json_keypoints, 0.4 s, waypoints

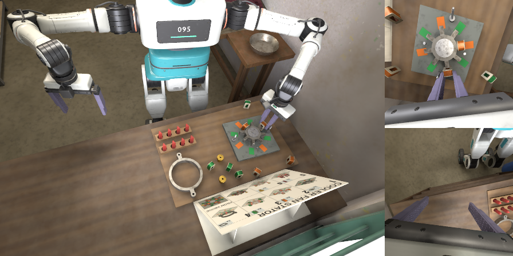R 359 -390 194, 0 0 -100, 17 98 0, 128. L 421 340 56, -1 0 -100, -86 -50 1, 25. Base. Camera 898 -137 900, -50 15 -85, 17 98 8
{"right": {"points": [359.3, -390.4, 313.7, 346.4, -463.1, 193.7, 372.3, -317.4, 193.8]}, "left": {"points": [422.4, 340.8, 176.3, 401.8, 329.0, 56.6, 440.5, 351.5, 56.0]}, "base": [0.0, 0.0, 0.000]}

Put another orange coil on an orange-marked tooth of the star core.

{"right": {"points": [358.9, -390.2, 314.0, 346.4, -463.1, 193.9, 371.3, -317.2, 194.0]}, "left": {"points": [434.0, 320.0, 172.3, 424.4, 314.3, 52.4, 441.7, 324.4, 52.2]}, "base": [-0.3, 0.0, 0.000]}
